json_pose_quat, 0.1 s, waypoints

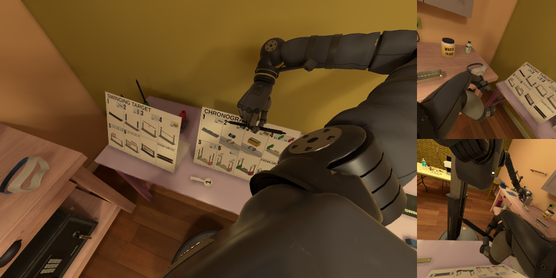R 248 -357 320, -37 16 -92, -12 97 22, 1, tips 18 35 106, 19 55 107, 7 45 63, -10 43 56, -22 42 51. L 429 331 277, 20 -79 -58, -97 -25 1, 38, tips 15 -20 124, 24 -73 126, 6 -73 125, -10 -40 66, -21 -39 59. Base. Head -40 54. Camera 106 -48 709, 44 -37 -81, -64 -76 0
{"right": {"position": [0.248, -0.357, 0.320], "rotation": [0.180, 0.080, -0.976, -0.096], "gripper": 0.001, "thumb": [0.018, 0.035, 0.106], "index": [0.019, 0.055, 0.107], "middle": [0.007, 0.045, 0.063], "ring": [-0.010, 0.043, 0.056], "little": [-0.022, 0.042, 0.051]}, "left": {"position": [0.429, 0.331, 0.277], "rotation": [0.284, 0.704, -0.542, 0.362], "gripper": 0.038, "thumb": [0.015, -0.020, 0.124], "index": [0.024, -0.073, 0.126], "middle": [0.006, -0.073, 0.125], "ring": [-0.010, -0.040, 0.066], "little": [-0.021, -0.039, 0.059]}, "base": [0.000, 0.000, 0.000], "head": [-0.700, 0.950]}

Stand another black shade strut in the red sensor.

{"right": {"position": [0.246, -0.357, 0.320], "rotation": [0.179, 0.080, -0.976, -0.095], "thumb": [0.018, 0.038, 0.104], "index": [0.020, 0.052, 0.106], "middle": [0.007, 0.045, 0.062], "ring": [-0.011, 0.044, 0.055], "little": [-0.021, 0.041, 0.051]}, "left": {"position": [0.428, 0.332, 0.277], "rotation": [0.282, 0.705, -0.541, 0.361], "gripper": 0.039, "thumb": [0.014, -0.020, 0.124], "little": [-0.021, -0.040, 0.058]}, "base": [0.087, 0.004, 0.100], "head": [-0.697, 0.950]}
